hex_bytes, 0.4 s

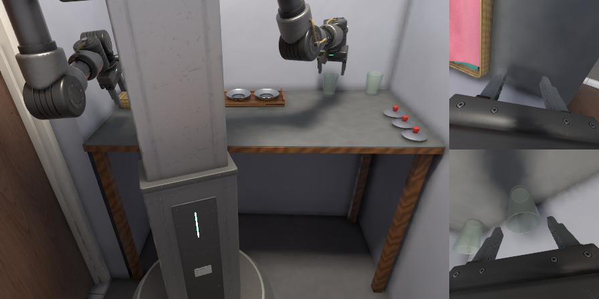R 431 401 1254, 20 89 42, -90 0 43, 81. L -394 379 1026, 3 94 34, -9 34 -94, 61. Base. Camera 511, -3 52 85, 100 5 0

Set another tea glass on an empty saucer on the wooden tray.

8027FC9738097F8819461800800800800800800722800800800
